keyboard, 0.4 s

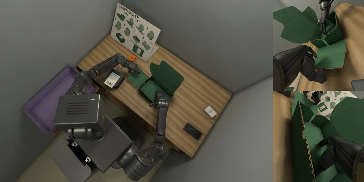R 172 1191 342, 1 100 3, 0 -3 100, 81, tips 13 -10 103, 20 88 104, 6 89 105, -8 34 56, -18 33 50. L -8 1151 535, 11 99 -4, -97 11 22, 26, tips 15 -14 90, 13 -68 92, 5 -37 63, -8 -34 56, -18 -33 50. Base. Camera 1223, 1 95 32, 100 -1 0

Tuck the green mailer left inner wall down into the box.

L> a9 f32 w10 k10 q1 l7 z2 thumb -2 2 1
